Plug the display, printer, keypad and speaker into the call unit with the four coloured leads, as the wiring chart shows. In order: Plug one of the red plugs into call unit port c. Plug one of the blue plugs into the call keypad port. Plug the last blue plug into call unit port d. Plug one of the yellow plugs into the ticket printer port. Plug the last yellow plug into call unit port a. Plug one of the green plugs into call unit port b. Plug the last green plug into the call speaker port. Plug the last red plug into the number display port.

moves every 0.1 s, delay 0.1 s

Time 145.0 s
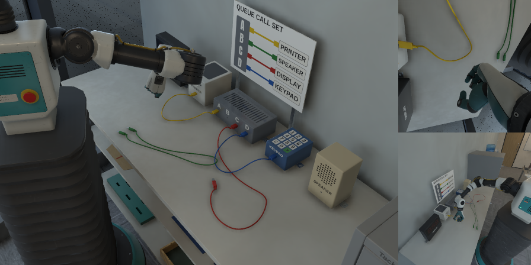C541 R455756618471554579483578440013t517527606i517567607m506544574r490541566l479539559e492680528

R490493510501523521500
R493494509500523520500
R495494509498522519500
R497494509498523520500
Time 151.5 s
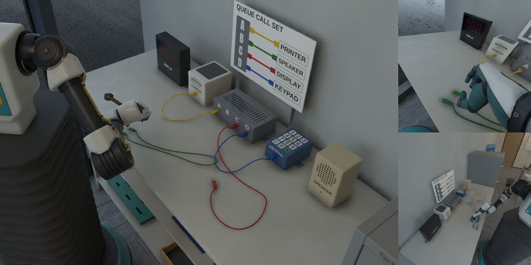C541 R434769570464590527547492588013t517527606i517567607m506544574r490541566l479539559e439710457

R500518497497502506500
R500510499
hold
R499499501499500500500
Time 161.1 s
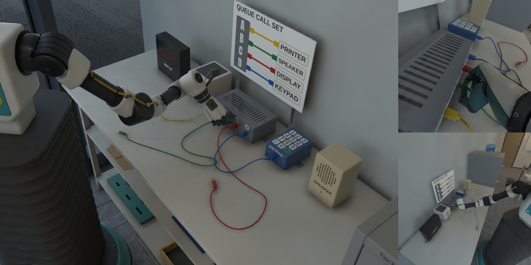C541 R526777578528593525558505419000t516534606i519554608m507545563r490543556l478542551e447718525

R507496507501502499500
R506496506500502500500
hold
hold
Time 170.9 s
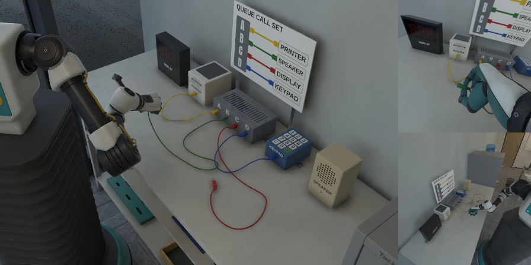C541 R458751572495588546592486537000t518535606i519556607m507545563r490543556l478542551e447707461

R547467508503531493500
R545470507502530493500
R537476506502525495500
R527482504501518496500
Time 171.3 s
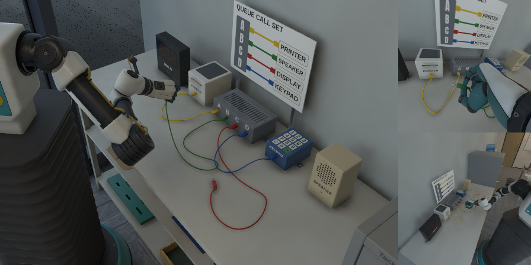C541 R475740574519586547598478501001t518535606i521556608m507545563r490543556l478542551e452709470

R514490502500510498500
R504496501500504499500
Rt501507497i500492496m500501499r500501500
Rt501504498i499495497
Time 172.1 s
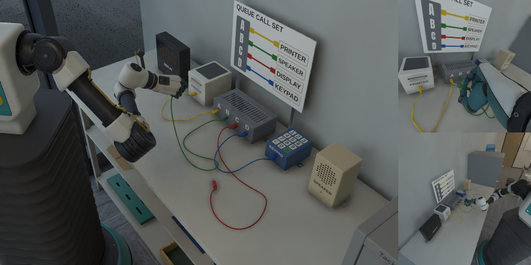C541 R482736574527585545596476488001t518534606i519556608m507546562r490543556l478542551e453712476

B491486493
B489482492
B486478490
B483475488
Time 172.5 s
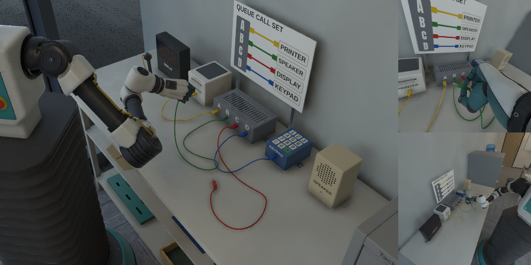C541 R489737566528585545596476486001t518534606i519556608m507546562r490543556l478542551e458711470

B481472486
B480470486
B479468485
B478467484
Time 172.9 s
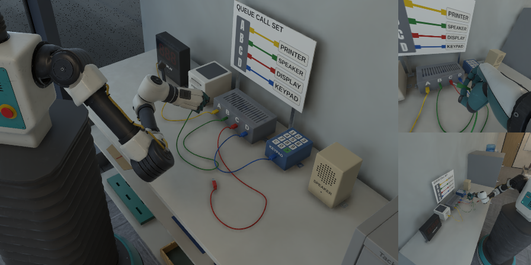C541 R503737551530585543595476482001t518534606i519556608m507546562r490543556l478542551e467712456

B477466483
B477465483
B477465483
B477465483
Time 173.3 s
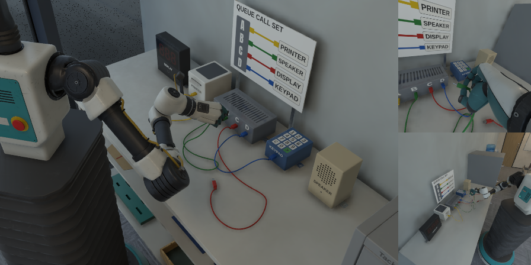C541 R519736531532585542594476477001t518534606i519556608m507546562r490543556l478542551e478712439

B477466483
B478467484
B479469485
B481472486
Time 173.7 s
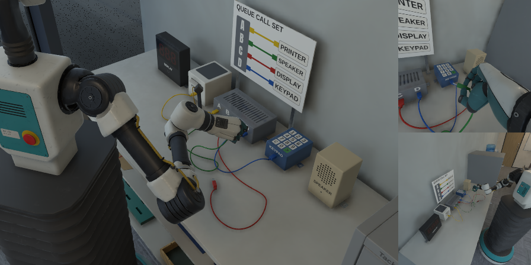C541 R535737508534585540593476472001t518534606i519556608m507546562r490543556l478542551e490712417

B483475488
B485477489
B487480490
B490484492
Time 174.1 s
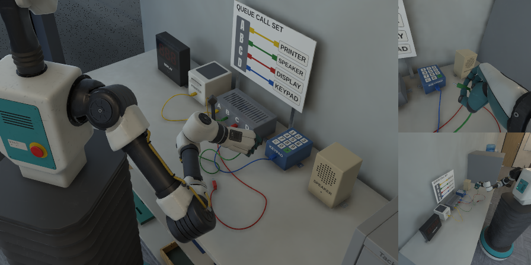C541 R544736494536585539592476469001t518534606i519556608m507546562r490543556l478542551e496712405

B492488495
B495492497
B498496498
hold
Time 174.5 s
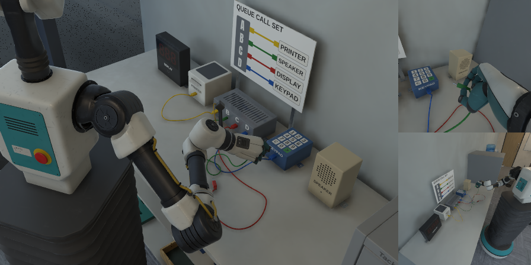C541 R548736489536585538592476468001t518534606i519556608m507546562r490543556l478542551e498712400

hold
hold
hold
hold
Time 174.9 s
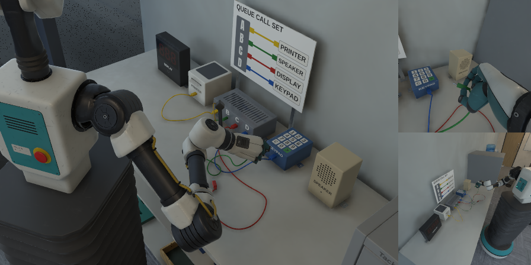C541 R547736490536585538591476468001t518534606i519556608m507546562r490543556l478542551e498712400

R510506497500503504500
R521514494500507508500
R534523489501512512500t499505498i501494497
R543530484503516515500t499506497i501493496
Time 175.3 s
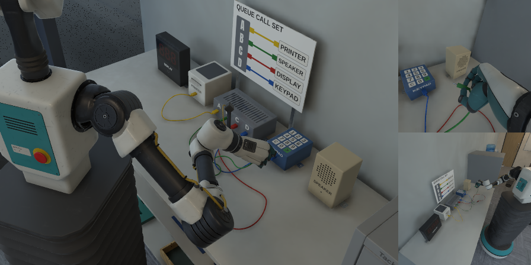C541 R556743486531588536590485459001t518534606i519556608m507546562r490543556l478542551e509701400

R548533480505520516500t500507497i502492495
R549535479507523517500t501508497i502491495
R547537480510524516500t501509496i502490494
R546538481511523513500t501510495i502489493
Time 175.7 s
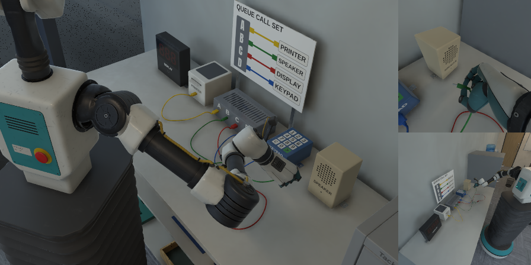C541 R576758478521590538573511433001t517534606i519555608m507546562r490543556l478542551e518692404

R543540486510521510500
R538539493508517508500
R527533501505511505500
R515521506502505502500
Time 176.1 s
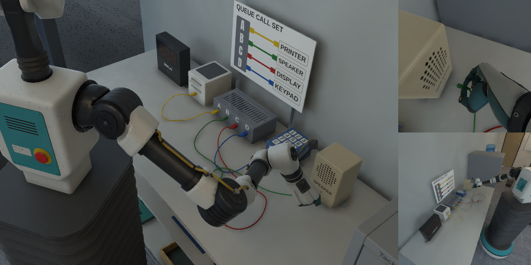C541 R592773473520588544553528420001t517534606i519555608m507546562r490543556l478542551e513705414

R505510506
hold
R498499501t501509496i502491495
Rt501505498i501494497
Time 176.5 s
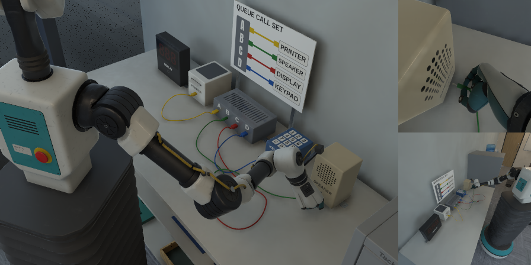C541 R595777475520588544550529419001t517534606i519555608m507546562r490543556l478542551e511711423

hold
R503498502501498499500
R506498504501496499500
R506498504
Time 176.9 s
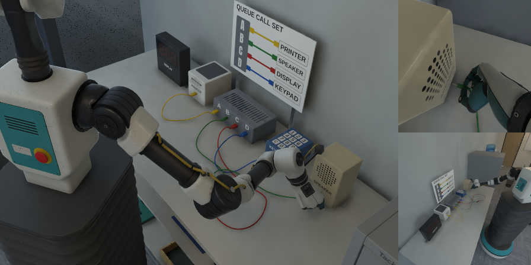C541 R596777476520587545552529420001t518534606i519555608m507546562r490543556l478542551e511711423

R503498503
R502498503
R502498502
R502498503t501506497i501493496
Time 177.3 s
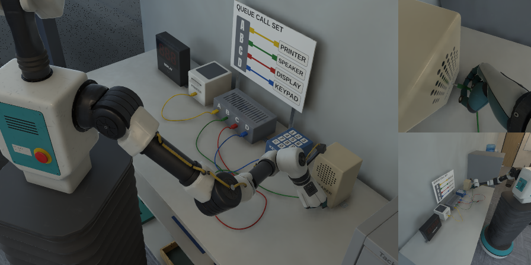C541 R598777477519587545553530421001t517534606i519555608m507546562r490543556l478542551e511711425

R502498504t502508497i502492495
R502498505t502509496i502490494
R502497504t502510495i502489493
Rt503511495i502488493
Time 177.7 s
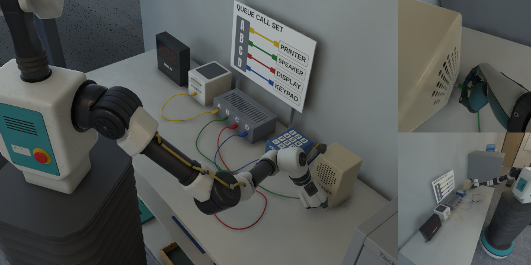C541 R598777477519587545553530421001t516535606i519555608m507546562r490543556l478542551e511712427

Rt503512494i502488492
Rt504512494i499487492
Rt506512494
hold
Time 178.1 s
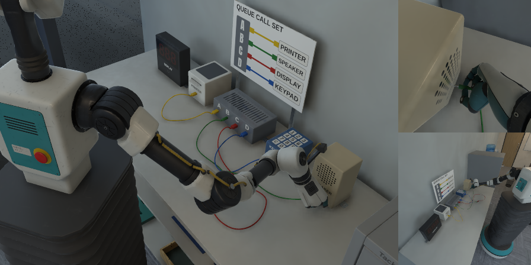C541 R598777477519587545553530421001t514535606i519555608m507546562r490543556l478542551e511711427

hold
hold
hold
hold
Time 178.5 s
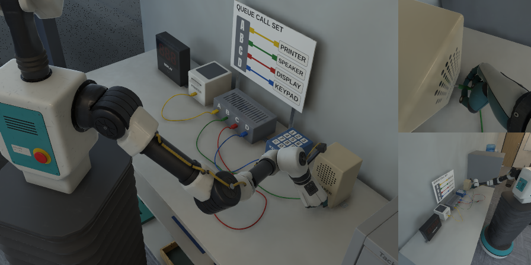C541 R598777477519587546554530421001t515535606i519555608m507546562r490543556l478542551e511711427

R498498500
R496497498
R494497496
R492497495t502508496i502492494
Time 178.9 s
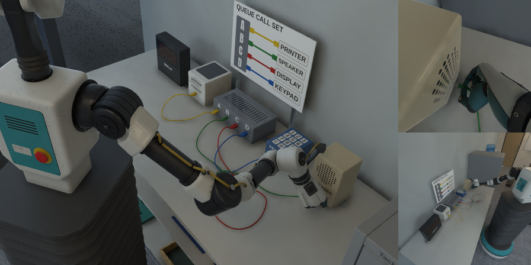C541 R597777477519587546554530421001t518534606i519555608m507546562r490543556l478542551e511711425

Rt502505498i501495496
R497497499
hold
Rt501505498
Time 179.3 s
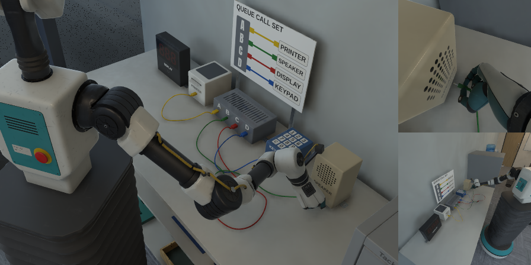C541 R596776476519587545553529421001t519534606i519556608m507546562r490543556l478542551e511710422

hold
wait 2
R498497499
hold
hold
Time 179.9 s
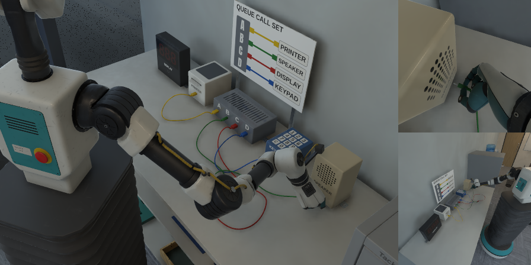C541 R596776475519587545553529421001t519534606i519556608m507546562r490543556l478542551e511710422

hold
R501498502501495498500
R503498502502490497500
R502498501502492498500
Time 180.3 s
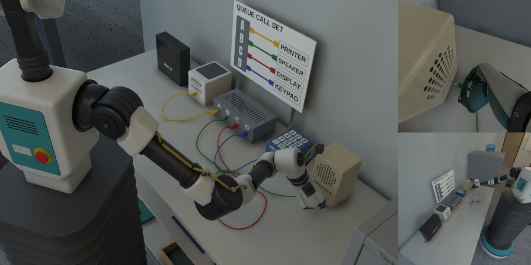C541 R596776476519587546556529422001t519534606i519556608m507546562r490543556l478542551e511710421

hold
hold
R500498501
R501499502
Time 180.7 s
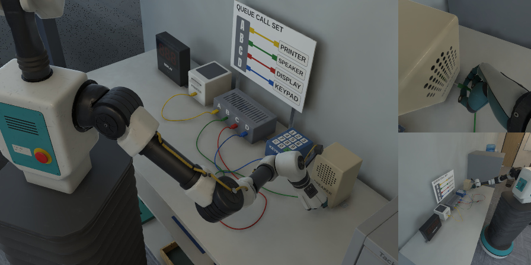C541 R597776476517585549562530427001t519534606i519556608m507546562r490543556l478542551e512709419

R501499503
R501498502
R502498502
R502498503
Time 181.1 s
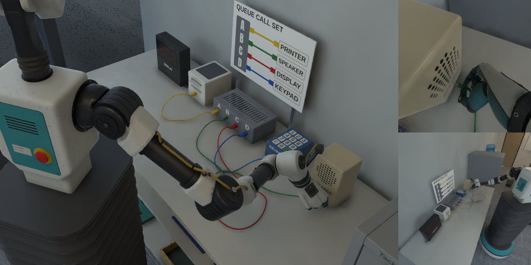C541 R598776477517585549561530427001t519534606i519556608m507546562r490543556l478542551e512709421

R502498503
R501498503
Rt501506498i502492496
R500498502t501507497i502491495
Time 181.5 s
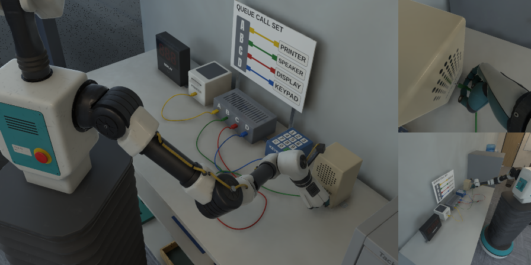C541 R599776477517585549561530427001t518534606i519556608m507546562r490543556l478542551e512710423

Rt501509497i502490494
Rt501510496i502489493
Rt502513494i503486490
R500497503500501500500t503516491i504483488
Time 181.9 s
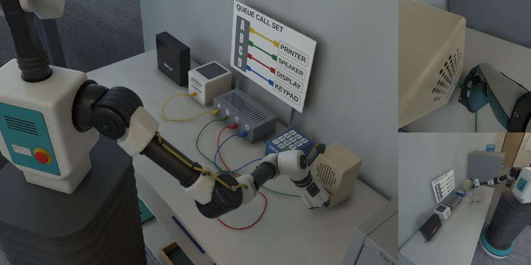C541 R599777477517585549561530427001t517535606i518556608m507546562r490543556l478542551e512710423

R502497505
R503497506500502500500t503517491i504482488
R504497507499502500500
R503497507499502500500
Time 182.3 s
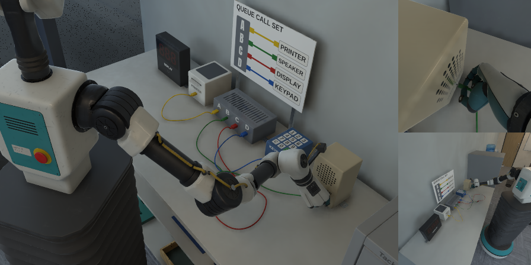C541 R599777478518586549559530425001t517535606i519556608m507546562r490543556l478542551e512711425

R504496507500502500500
R505496507
R506496508500501500500
R506496509500502500500
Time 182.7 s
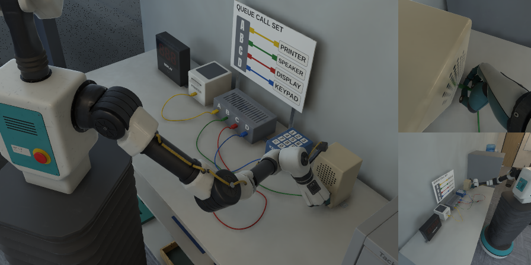C541 R600777479519586547557530423000t516535606i519556608m507546562r490543556l478542551e511711429

R506496510500502500500
hold
Rt504517490
hold
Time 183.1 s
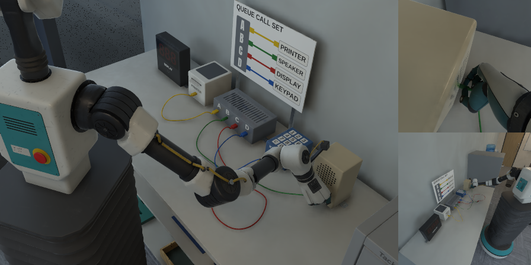C541 R601777480519587546554530421000t515535606i518556609m507546562r490543556l478542551e511712432

hold
R500496503t503509496i502490495
R496497499t501500500i500499500
R495497498t500497501i500502500
